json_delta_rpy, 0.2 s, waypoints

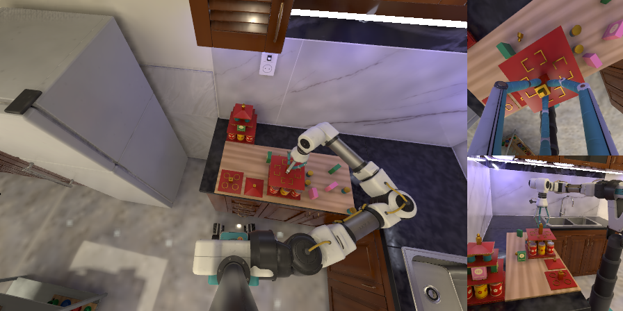R 439 -311 234, 0 0 -100, -93 -38 0, 20, tips 0 -16 199, 9 6 198, -19 11 199. Base. Camera 40 -10 1136, 46 2 -89, 2 -100 -1

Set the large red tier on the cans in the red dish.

{"arm": {"position": {"x": -11.5, "y": -22.3, "z": -20.0}, "rotation": {"roll": -0.2, "pitch": 0.3, "yaw": 0.0}, "grip": 0.03, "thumb": {"thumb_x": 0.0, "thumb_y": 12.6, "thumb_z": -3.7}, "index": {"index_x": -13.3, "index_y": -8.0, "index_z": -5.9}, "middle": {"middle_x": 17.0, "middle_y": -11.7, "middle_z": -6.9}}, "base": {"forward": 0.1, "left": 0.4, "turn_left": 0.0}}
